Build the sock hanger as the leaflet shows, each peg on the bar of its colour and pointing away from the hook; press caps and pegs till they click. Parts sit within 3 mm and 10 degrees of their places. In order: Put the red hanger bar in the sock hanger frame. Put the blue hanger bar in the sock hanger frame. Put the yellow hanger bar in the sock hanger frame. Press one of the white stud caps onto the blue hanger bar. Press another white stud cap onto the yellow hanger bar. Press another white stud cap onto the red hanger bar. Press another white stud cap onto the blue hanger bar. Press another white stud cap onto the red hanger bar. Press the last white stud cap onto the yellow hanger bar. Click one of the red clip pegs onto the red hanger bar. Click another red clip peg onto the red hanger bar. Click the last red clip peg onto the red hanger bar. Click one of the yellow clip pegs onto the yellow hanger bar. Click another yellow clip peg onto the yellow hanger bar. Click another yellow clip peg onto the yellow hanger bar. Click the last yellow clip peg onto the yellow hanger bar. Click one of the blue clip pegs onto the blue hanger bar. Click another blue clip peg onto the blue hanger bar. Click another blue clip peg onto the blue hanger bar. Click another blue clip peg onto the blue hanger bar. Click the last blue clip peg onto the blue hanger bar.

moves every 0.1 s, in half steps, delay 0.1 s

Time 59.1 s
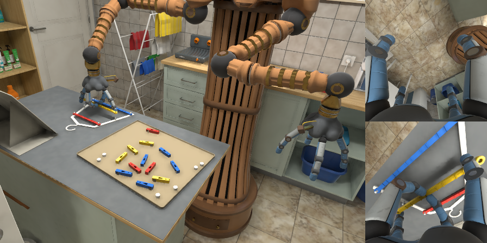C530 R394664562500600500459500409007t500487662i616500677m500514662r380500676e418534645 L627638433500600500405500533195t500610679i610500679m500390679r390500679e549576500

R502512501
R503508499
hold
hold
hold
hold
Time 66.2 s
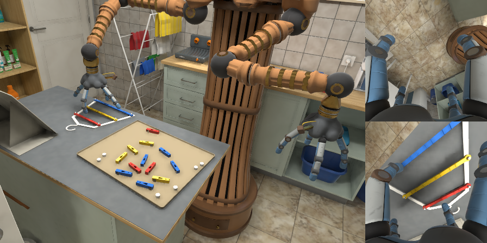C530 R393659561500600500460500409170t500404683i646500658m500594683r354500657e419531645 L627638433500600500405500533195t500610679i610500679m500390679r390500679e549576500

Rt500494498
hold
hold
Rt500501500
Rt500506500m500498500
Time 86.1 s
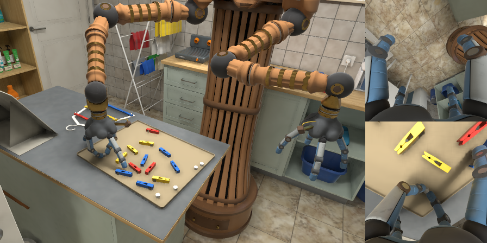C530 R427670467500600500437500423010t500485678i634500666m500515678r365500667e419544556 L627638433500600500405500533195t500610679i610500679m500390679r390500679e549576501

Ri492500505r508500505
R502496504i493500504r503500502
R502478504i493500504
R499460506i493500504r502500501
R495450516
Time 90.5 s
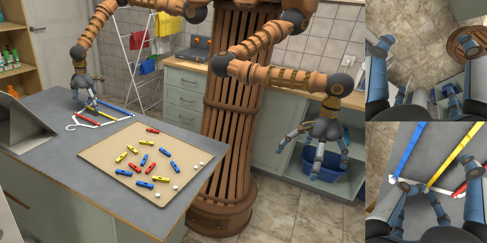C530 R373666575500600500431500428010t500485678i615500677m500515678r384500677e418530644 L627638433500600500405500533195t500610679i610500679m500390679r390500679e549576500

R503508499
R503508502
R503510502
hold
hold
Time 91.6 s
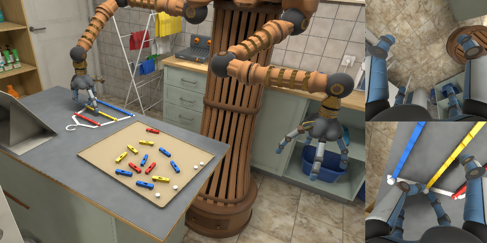C530 R373667575500600500431500428013t500483679i615500677m500516678r384500677e418532644 L627638433500600500405500533195t500610679i610500679m500390679r390500679e549576500

R504480500
R509470496t500499500m500501500
R519464488i514500493m500502501r486500493
R530468479500498500500t500498501i517500491r483500491
R548480464500496500500i517500490m500502501r483500490e493482477
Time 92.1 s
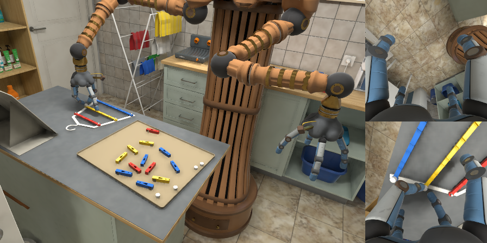C530 R374662573500600500431500428017t500481678i618500676m500518677r382500676e419527644 L627638433500600500405500533195t500610679i610500679m500390679r390500679e549576500

R567492450500494500500i516500489r484500489e490486468
R585498435500492500500i513500490r487500490e486492458
R599498425498492499500i510500492r490500492e484496450
R606498420499492497500i506500495e482498439
R610498418501492498500r497500498
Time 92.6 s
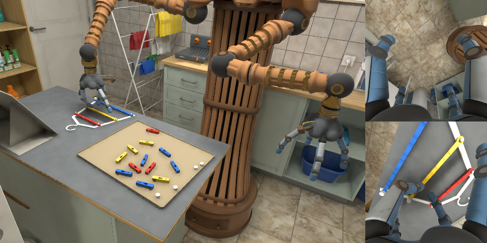C530 R394660558499600500435500424020t500480679i642500660m500520678r357500660e416522635 L627638433500600500405500533195t500610679i610500679m500390679r390500679e549576500

R611498414500492500500
R611498414498492499500i501500499e482516416
R611498416498490499500e485516408
R611496416500490500500e488524403
R612498415500492500500e491528398
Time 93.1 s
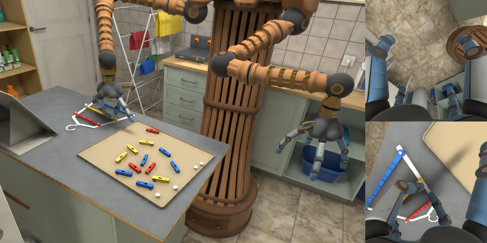C530 R423660534500600500441500419020t500480679i646500658m500520678r354500658e411523615 L627638433500600500405500533195t500610679i610500679m500390679r390500679e549575500

R611498414498492499500e497530392
R610498415498490499500e502530391
R611498416498490499500e509534388
R611498416499492497500e518534381
R610498415500492500500e525530377
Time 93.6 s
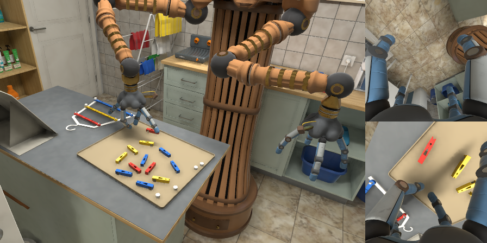C530 R453660510500600500449500414020t500480679i646500657m500520678r354500658e411531585 L627638433500600500405500533195t500610679i610500679m500390679r390500679e549576500

R611498414500490500500e533536379
R611498416498490499500e541534382
R611496416498492499500e549532384
R610496415497492501500e557526387
R613500417500490500500e564530389
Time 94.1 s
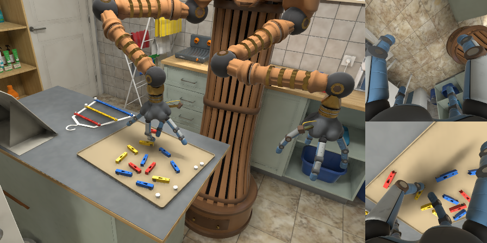C530 R483659486500600500455500410020t500480679i646500657m500520678r354500658e421538552 L627637433500600500405500533195t500610679i610500679m500390679r390500679e549575501

R610496415498490499500e574528393
R607498419498492499500e579528401
R603498423498492499500e580522411
R589498433497492501500
R574498445497494501500
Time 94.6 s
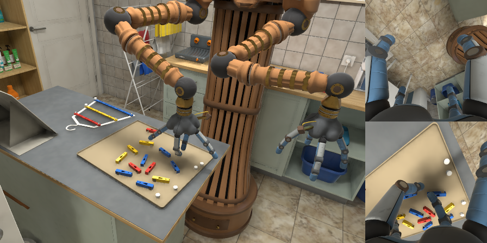C530 R512659462500600501463501407020t500480679i646500657m500520678r354500658e441545524 L627638433500600500405500533195t500610679i610500679m500390679r390500679e549576501

R553498460
R535498475498498499500e533508474
R517504487
R508508495
R502510501
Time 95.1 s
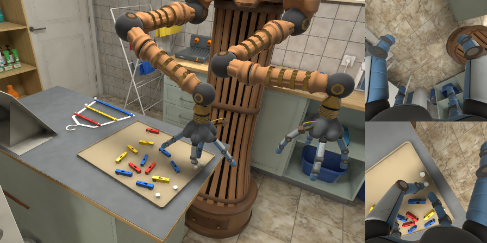C530 R525660452500600501466501406020t500480679i646500657m500520678r354500658e452547513 L627638433500600500405500533195t500610679i610500679m500390679r390500679e549575501

R502506501
R502504501
hold
hold
hold
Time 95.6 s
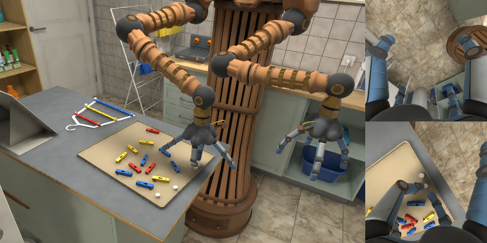C530 R526662452500600500466500406020t500480679i646500657m500520678r354500658e453549513 L627638433500600500405500533195t500610679i610500679m500390679r390500679e549575501

hold
R501498503
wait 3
R499514502
R498530503
R498534503
R501526503
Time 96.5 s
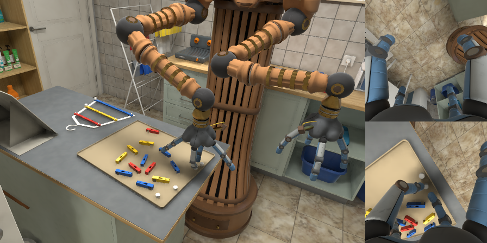C530 R525665452500600500466500406020t500480679i646500657m500520678r354500658e453551513 L627638433500600500405500533195t500610679i610500679m500390679r390500679e549575501

R502516501
R502510501e509504494
Re505498496
hold
hold
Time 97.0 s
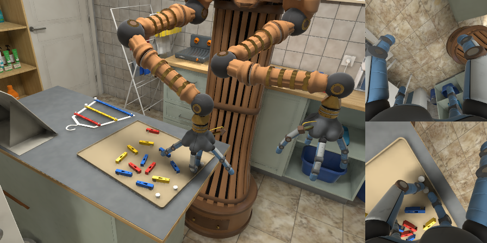C530 R525670452500600500466500406020t500480678i646500657m500520678r354500658e454553513 L627638433500600500405500533195t500610679i610500679m500390679r390500679e549576501

Rt500504501m500496501
hold
Rt500505500m500496500
Rt500504500m500494500
Rt500504498i499500501m500494497
Rt500507495i496500504m500489493r504500503
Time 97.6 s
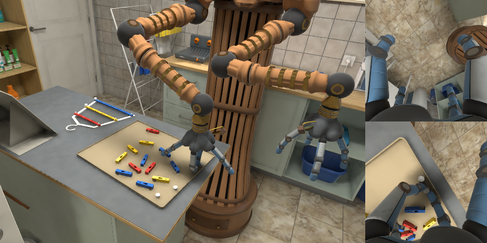C530 R525669452500600500466500406013t500484680i646500657m500517680r354500658e454553513 L627638433500600500405500533195t500610679i610500679m500390679r390500679e549575501

Rt500511493i492500506m500485490r508500507
Ri492500506
Ri492500506m500486492r508500506
Ri492500506r508500506
Ri492500505r508500506
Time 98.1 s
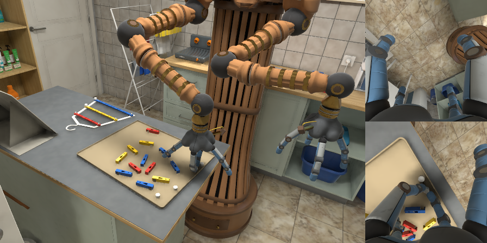C530 R525670452500600500466500406010t500485678i637500664m500515678r362500665e454553513 L627638433500600500405500533195t500610679i610500679m500390679r390500679e549576501

Ri492500505r508500505
Ri492500505
R501490503i492500504r503500502
R498472503i492500504r505500503
R490456508t500507497i492500504m500490495
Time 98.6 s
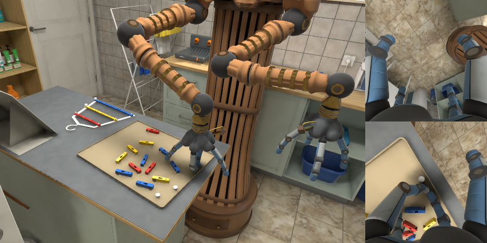C530 R525669452500600500466500406010t500485678i625500672m500515678r373500672e454553513 L627638433500600500405500533195t500610679i610500679m500390679r390500679e549576501

R480450516t500504498i496500503m500494497r502500501
R464460527i499500501e464474527
R443482538t500505497i502500499e455480538
R422496550t500507496i501500500m500492495e444484552
R406500559t500505497i501500499m500494497e434488567
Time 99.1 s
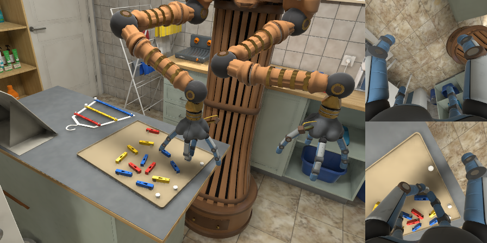C530 R517660457500600500466500406011t500485679i619500675m500516679r375500673e445546520 L627638433500600500405500533195t500610679i610500679m500390679r390500679e549575501

R397498567500502500500i502500499r499500499e427484582
R392498571t500505497i501500499m500492496e432484590
R389498572502502501500t500506497i499500501m500490495r501500500e437484593 Le503496499
R390500570t500507497i497500502m500488494r504500502e442482593
R392502571502502501500t500508496i496500502m500487493r505500503e451482594
